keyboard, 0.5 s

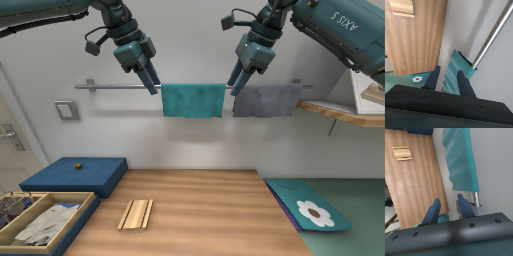R 123 29 404, -26 85 45, 0 -47 88, 42. L -114 26 407, 27 85 45, 0 -47 88, 41. Base. Head 0 22. Camera 467, 0 38 93, 100 0 0

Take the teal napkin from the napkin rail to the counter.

R> a15 r25 w37 L> d12 r24 w33
